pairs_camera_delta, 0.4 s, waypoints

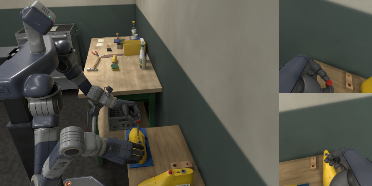R -40 199 791, 22 28 94, 96 13 -26, 81, tips 15 -2 124, 21 95 126, 4 95 125, -12 95 122, -27 93 108. L -11 132 1025, 50 84 -22, -79 34 -52, 2, tips 18 -35 124, 17 -59 125, 7 -45 63, -10 -42 56, -22 -42 51. Base. Camera 823, -2 -86 -51

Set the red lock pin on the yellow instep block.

R: position x=+0 y=+0 z=+0 rotation rx=+0.0 ry=-0.5 rz=-0.1 grip=-1 thumb thumb_x=+0 thumb_y=+0 thumb_z=+0 index index_x=+0 index_y=+0 index_z=+0 middle middle_x=+0 middle_y=+0 middle_z=+0 ring ring_x=+0 ring_y=+0 ring_z=+0 little little_x=+0 little_y=+3 little_z=-1 | L: position x=+0 y=+13 z=+7 rotation rx=+3.0 ry=+0.6 rz=-1.1 grip=-2 thumb thumb_x=+2 thumb_y=-17 thumb_z=-6 index index_x=+2 index_y=+16 index_z=-6 middle middle_x=+0 middle_y=+1 middle_z=+1 ring ring_x=+0 ring_y=+1 ring_z=+1 little little_x=+0 little_y=+0 little_z=+0 | base forward=+0 left=+1 turn_left=+0.0
